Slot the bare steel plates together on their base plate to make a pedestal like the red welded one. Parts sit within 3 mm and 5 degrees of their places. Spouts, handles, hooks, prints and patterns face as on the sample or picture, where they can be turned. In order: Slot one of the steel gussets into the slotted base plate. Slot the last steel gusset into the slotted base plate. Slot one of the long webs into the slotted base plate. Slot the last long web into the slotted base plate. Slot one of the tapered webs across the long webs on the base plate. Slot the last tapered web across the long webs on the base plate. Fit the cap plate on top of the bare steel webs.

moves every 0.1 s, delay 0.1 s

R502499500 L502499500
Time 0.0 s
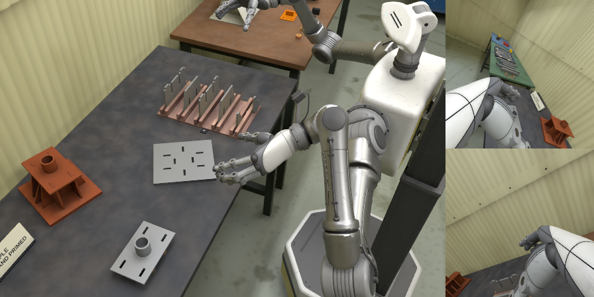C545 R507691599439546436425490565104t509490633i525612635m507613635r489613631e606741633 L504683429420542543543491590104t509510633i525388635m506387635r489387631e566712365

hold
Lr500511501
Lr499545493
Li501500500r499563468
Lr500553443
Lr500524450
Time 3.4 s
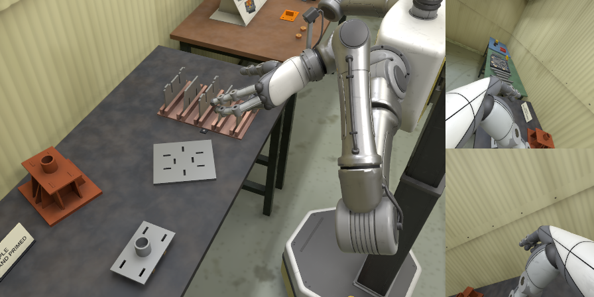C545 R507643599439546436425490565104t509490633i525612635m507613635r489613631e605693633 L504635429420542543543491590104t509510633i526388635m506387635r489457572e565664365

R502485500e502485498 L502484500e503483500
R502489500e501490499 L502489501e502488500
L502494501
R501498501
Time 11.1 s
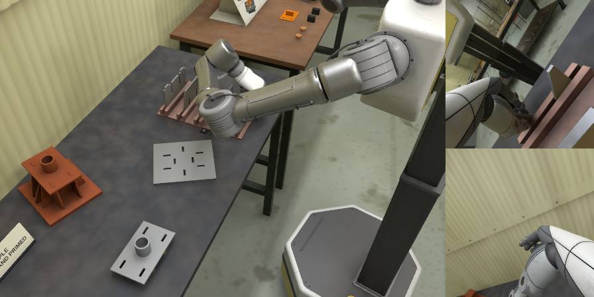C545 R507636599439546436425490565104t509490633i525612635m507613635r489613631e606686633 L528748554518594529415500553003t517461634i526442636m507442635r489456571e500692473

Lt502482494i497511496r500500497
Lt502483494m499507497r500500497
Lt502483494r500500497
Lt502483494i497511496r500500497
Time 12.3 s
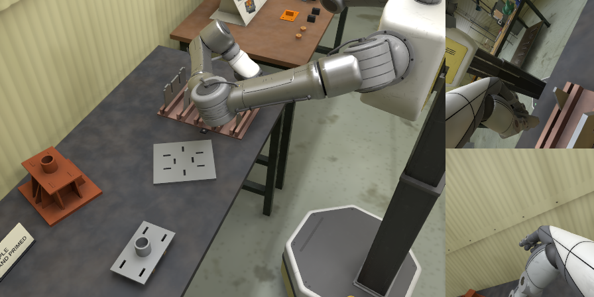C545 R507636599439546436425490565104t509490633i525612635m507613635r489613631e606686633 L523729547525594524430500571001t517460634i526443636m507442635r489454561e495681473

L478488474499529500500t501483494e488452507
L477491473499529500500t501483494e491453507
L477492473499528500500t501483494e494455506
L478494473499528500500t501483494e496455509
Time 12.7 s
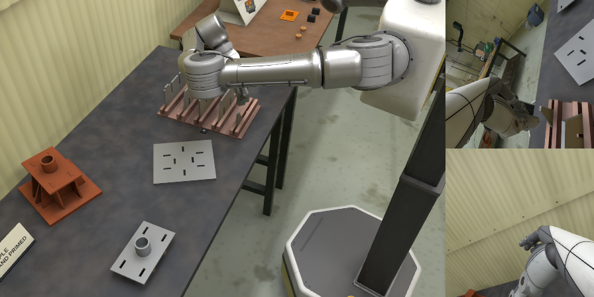C545 R507636599439546436425490565104t509490633i525612635m507613635r489613631e606686633 L513725536532594512465500594001t517460634i526443636m507442635r489454560e490661474

L478496473499529501500t501483494e498456508
L478497473499529501500t501483494e501457509
L477497473499528501500t501483494e501465503
L478499472499528501500t501483494e501477498
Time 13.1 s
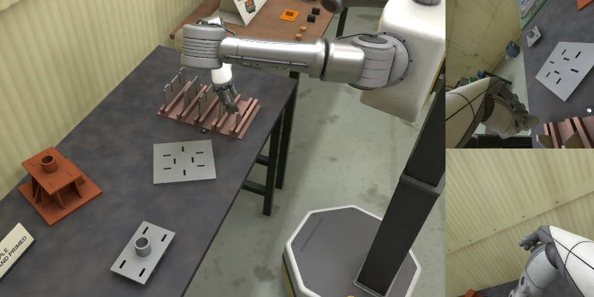C545 R507636599439546436425490565104t509490633i525612635m507613635r489613631e606686633 L503724524534594497507501600001t517460634i526443636m507442635r489454560e489642476

L478501472499528501500t501483494
L478503472499528500500t501483494
L478503474499528500500t501483494
L480504473500529501500t501483494
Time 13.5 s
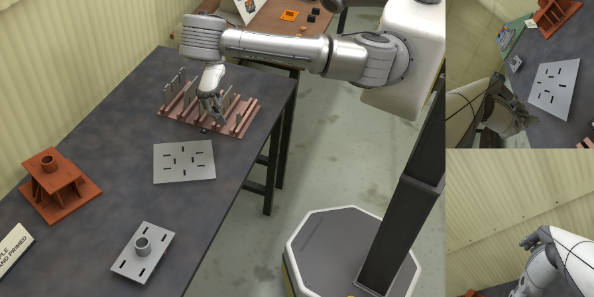C545 R507636599439546436425490565104t509490633i525612635m507613635r489613631e606686633 L493725512530594483546501589001t517460634i526443636m507442635r489454560e489634472

L480505473500529501500t501483494
L480506474500528501500t501483494
L480508474500528501500t501483494
L481510474500528501500t501483494i498510496
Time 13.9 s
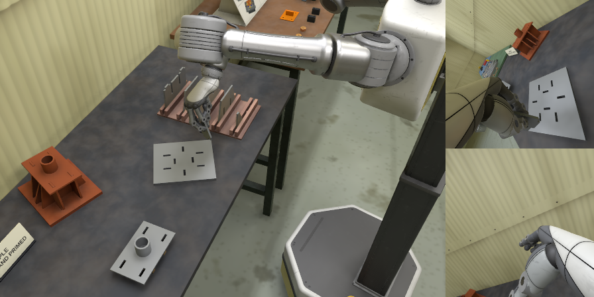C545 R507636599439546436425490565104t509490633i525612635m507613635r489613631e606686633 L483728500520594472579501562001t517460634i526443636m507442635r489454560e489629463

L481511474500528502500t501483494
L482514474500528502500t501483494
L482518474500527501500t501483494
L484523476500520500500t501483494
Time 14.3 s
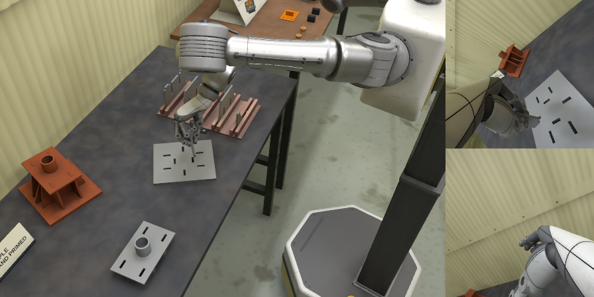C545 R507636599439546436425490565104t509490633i525612635m507613635r489613631e606686633 L474734489506594466597503524001t517460634i527444636m507442635r489454560e491627450

L486526480500513501500t501483494
L492523488501506501500t501483494
L498515496t501483494
L501506499t501483494
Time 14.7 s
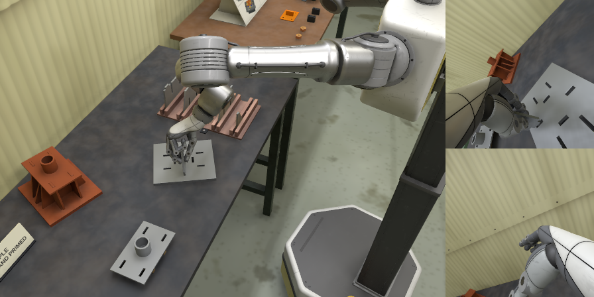C545 R507636599439547436425490565104t509490633i525612635m507613635r489613631e606686633 L468744482500594466600502507001t517460634i527444636m507442635r489454560e491631443

Lt501483494
L502499500t501483494
L501499500t501483494
Lt501483494
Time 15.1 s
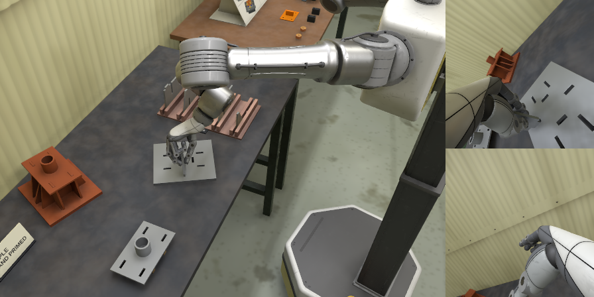C545 R507636599439546436425490565104t509490633i525612635m507613635r489613631e606686633 L468745482500594466600503508001t517460634i527444636m507442635r489454560e491632443

L501497502498497502500t501483494
L502496503496493504500t501483494
L502497503t501483494
L502500502499498501500t501483494
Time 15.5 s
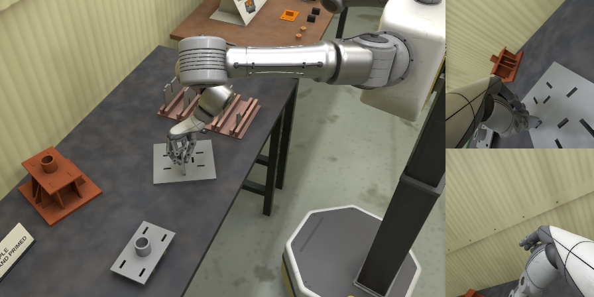C545 R507636599439547436425490565104t509490633i525612635m507613635r489613631e606686633 L468745482499593463599506513001t517460634i527444636m507442635r489454560e490633446

L502501500t501483494
L502502499t501483494
L501506499t501483494
L501509500t501483494
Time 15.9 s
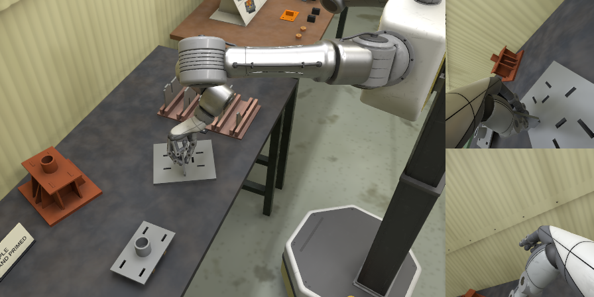C545 R507636599439546436425490565104t509490633i525612635m507613635r489613631e606686633 L468746483499593463599507514001t517459634i527444636m507442635r489454560e490634448

L502508500t501483494
Lt501483494
Lt501483494
Lt501483494
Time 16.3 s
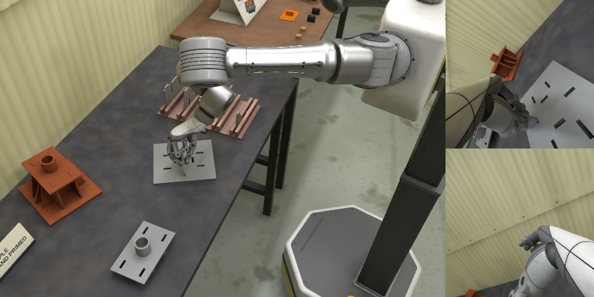C545 R508636599439546436425490565104t509490633i525612635m507613635r489613631e606686633 L468747483498593463599507514001t517459634i527444636m507442635r489454560e490635449

L502504499t501483494
L502497499t501483494
L501490499499500500500t501483494
L500490500t502482494
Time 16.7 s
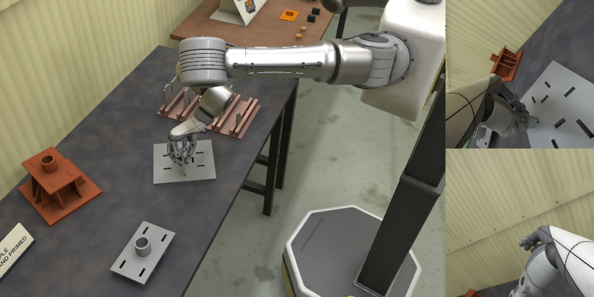C545 R507636599439546436425490565104t509490633i525612635m507613635r489613631e606686633 L468746483499593463599507514001t517460634i527444636m507441635r489454560e490635448

Lt502482494
L502497500t502482494
Lt502483494
Lt502483493
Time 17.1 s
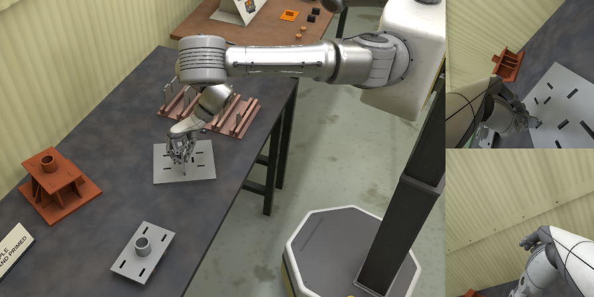C545 R507636599439546436425490565104t509490633i525612635m507613635r489613631e606686633 L468744483499593462599507514001t517459634i527444636m507441635r489454560e490634448

Lt502483493
L502500500501500501500t502483493
L503502500501499503500t502483494
L503502500501498504500t502483494
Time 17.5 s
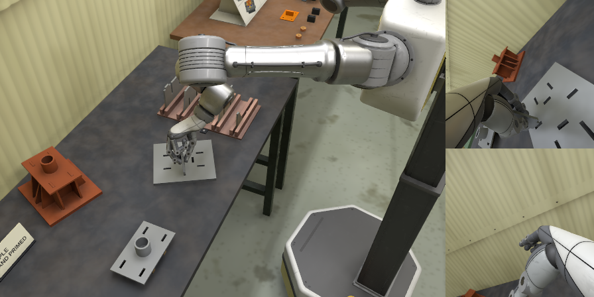C545 R507636599439546436425490565104t509490633i525612635m507613635r489613631e606686633 L468745483498593463599508515001t517459634i527444636m507441635r489454560e490634448

L502501500t502483494
L502501500t502482494
L501502500t502482494
L501505500t502482494
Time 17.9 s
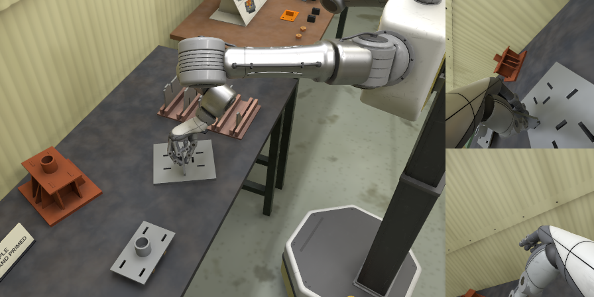C545 R507636599439546436425490565104t509490633i525612635m507613635r489613631e606686633 L468746483496593464598511516001t517459634i527444636m507441635r489454560e490635449

L501508500t502482494
L502507500t502482493
L502503500t502482493
Lt502483494
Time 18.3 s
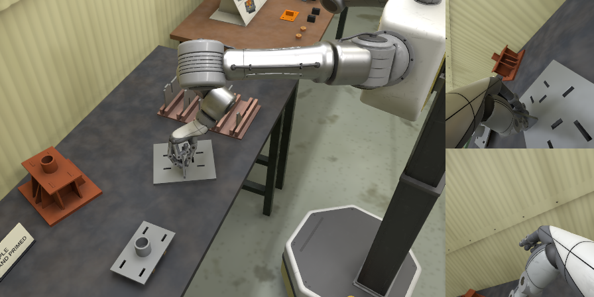C545 R507636599439546436425490565104t509490633i525612635m507613635r489613631e606686633 L468749483496593464598511516001t517459634i527443636m507441635r489454560e489638450

Lt502483494
Lt502483494
Lt501491497i498505498m500504498
L501499499t500499500i500499500m500501500
L501498499t500501500m500499500
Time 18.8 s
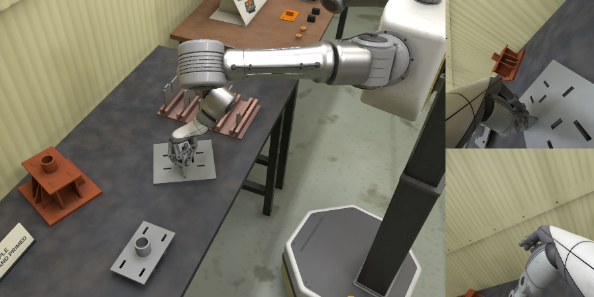C545 R507636599439546436425490565104t509490633i525612635m507613635r489613631e606686633 L468749483496593464598511516001t517460634i526443636m507441635r489454560e489638450

hold
Lt500500499i500499500m500499500
Lt500501500m500499500
Lt499504500i500495500m500495500r500500501
Lt499509500i500487500m500492500r500502505
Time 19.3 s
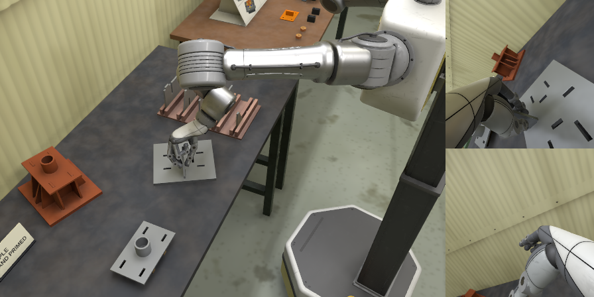C545 R507636599439546436425490565104t509490633i525612635m507613635r489613631e606686633 L468749483496593464598511516005t517462634i527441636m507439635r489454560e489637450

L501498500i499488500m500492500r500503507
L501491502t499504500i499493499r500503507
L502480504i499499499r500501506
L502474505t500499500r500500504
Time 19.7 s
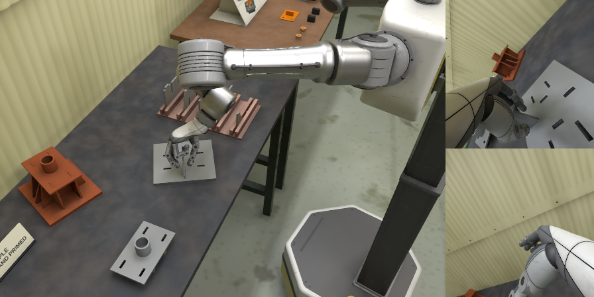C545 R507636599439546436425490565104t509490633i525612635m507613635r489613631e606686633 L468748483496593464598511516023t515470634i526429636m507431635r489457567e489636449

L503472506
L508470512500502499500
L515470520500505499500r500500501
L523474529500508498500
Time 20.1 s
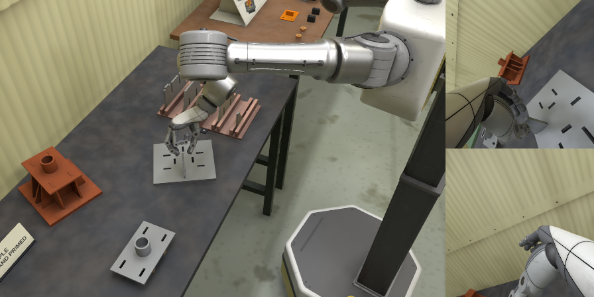C545 R507636599439546436425490565104t509490633i525612635m507613635r489613631e606686633 L470736486496593464598510515023t515469634i526430635m507430635r489457571e491629447

L529479535500512498500
L533485538500513497500
L535489539500513497500
L535493538500513497500e499497537
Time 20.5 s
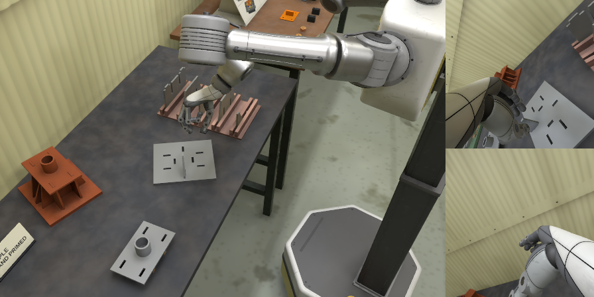C545 R507636599439546436425490565104t509490633i525612635m507613635r489613631e606686633 L481727500493594465600507499023t515469634i526430635m507430635r489457571e491624455

L536495538500514497500
L536497538500514497500
L536499538500514498500
L536503538500513498500
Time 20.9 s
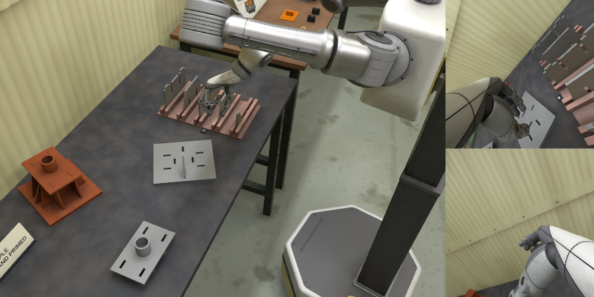C545 R507636599439546436425490565104t509490633i525612635m507613635r489613631e606686633 L496725517489594467598503478023t515469634i526430635m507430635r489457571e491623471

L536507537500513497500
L531511531500510498500
L524514523500506499500
L514515513501503499500
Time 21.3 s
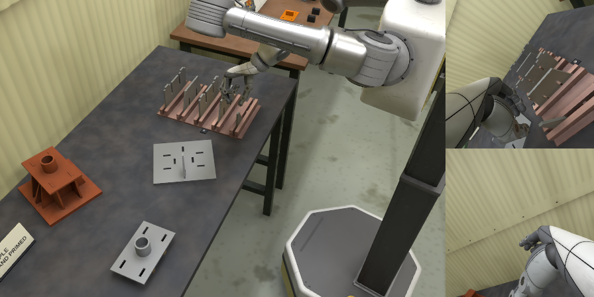C545 R508636599439546436425490565104t509490633i525612635m507613635r489613631e606686633 L511728533486594468592501461023t515469634i526430635m507430635r489457571e493628490

L506512505
L502507499
L501502498
L501499499500500500500
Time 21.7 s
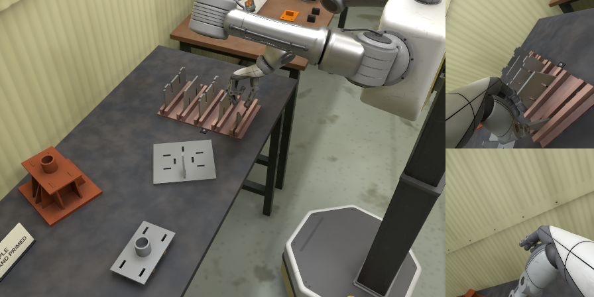C545 R507636599439546436425490565104t509490633i525612635m507613635r489613631e606686633 L514733537486594469591500458023t515469634i526430635m507430635r489457571e494633495

hold
L500500499t500499500m500501500
L499504498t501496500i500504500m500505500
L499509497t501495500
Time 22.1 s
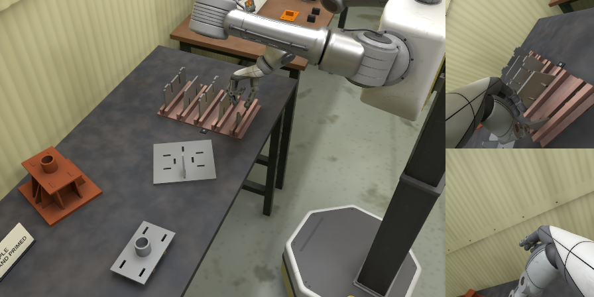C545 R508636599439546436425490565104t509490633i525612635m507613635r489613631e606686633 L514733537486594469591500458022t515469634i526430635m507430635r489457571e494633495

L498518495i500505500m500505500
L498527493t501496500i500505500m500505500
L499526494t501496500i500505500m500505500
L499519495i500505500m500506500
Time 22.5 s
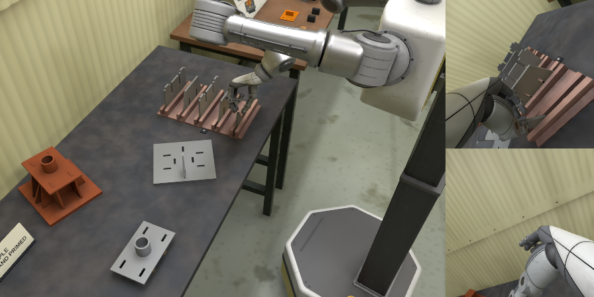C545 R508636599439546436425490565104t509490633i525612635m507613635r489613631e606686633 L513741535486594469591500458011t516463634i526435635m507437636r489457571e494638495

L500510497t501496500i500505500m500506500
Lt500498500i500505500m500505500
Lt500501500i500505500m499500499
Lt501494498i499502499m499503498r500500499
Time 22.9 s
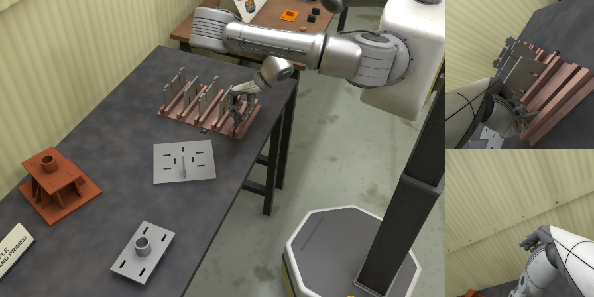C545 R508636599439546436425490565104t509490633i525612635m507613635r489613631e606686633 L513746534486594469591500458003t517461635i526441636m507442636r489457571e494642496

Lt501486496i499504498m499506497r500500497
Lt502480493i498506497m499509496
Lt502482494i498507497r500500497
Lt501483494i498509497m499510496r500500497
